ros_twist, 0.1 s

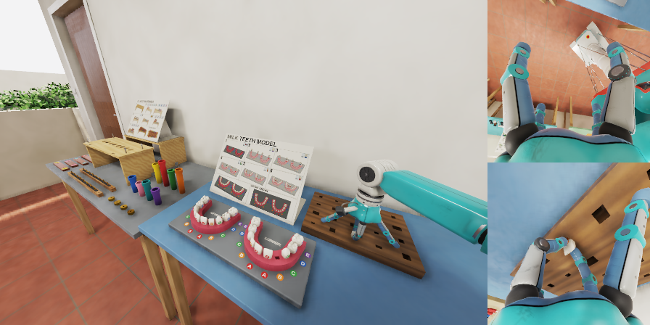R 325 -536 843, 0 0 -100, 50 -87 0, 11, tips 0 -12 123, 95 0 110, 0 13 123, -94 0 110. L 391 90 1364, 0 0 -100, 0 -100 0, 126, tips 0 73 123, 73 0 123, 0 -73 123, -73 0 123. Base. Head -29 23. Camera 157 -44 1250, 81 -44 -39, -48 -88 0

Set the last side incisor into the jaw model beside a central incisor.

right_twist: {linear: {x: 0.000, y: 0.000, z: 0.000}, angular: {x: 0.00, y: 0.00, z: 0.00}}
right_gripper: {position: 0.000}
right_thumb: {thumb_x: 0.000, thumb_y: -0.035, thumb_z: -0.008}
right_index: {index_x: 0.000, index_y: 0.000, index_z: 0.000}
right_middle: {middle_x: 0.000, middle_y: 0.000, middle_z: 0.000}
right_ring: {ring_x: 0.000, ring_y: 0.000, ring_z: 0.000}
left_twist: {linear: {x: 0.000, y: 0.000, z: 0.000}, angular: {x: 0.00, y: 0.00, z: 0.00}}
left_gripper: {position: 0.126}
left_thumb: {thumb_x: 0.000, thumb_y: 0.000, thumb_z: 0.000}
left_index: {index_x: 0.000, index_y: 0.000, index_z: 0.000}
left_middle: {middle_x: 0.000, middle_y: 0.000, middle_z: 0.000}
left_ring: {ring_x: 0.000, ring_y: 0.000, ring_z: 0.000}
cmd_vel: {linear: {x: 0.000, y: 0.000}, angular: {z: 0.00}}
head: {pan: 0.00, tilt: 0.00}
